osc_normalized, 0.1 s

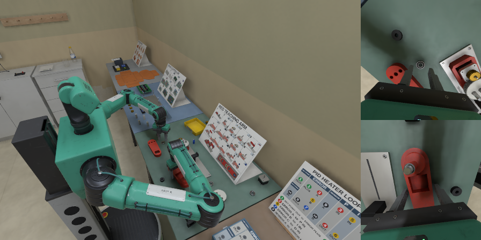R 437 -93 819, 0 0 -100, -99 -16 0, 72. L 457 207 846, 0 0 -100, 70 -71 0, 41. Base. Camera 183 -775 1713, 32 75 -58, 91 -42 -4

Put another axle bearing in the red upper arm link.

[0.001, 0.001, -0.002, 0.000, 0.000, 0.000, -0.31, 0.000, 0.000, 0.000, 0.000, 0.000, 0.000, 0.26, 0.000, 0.000, 0.000]
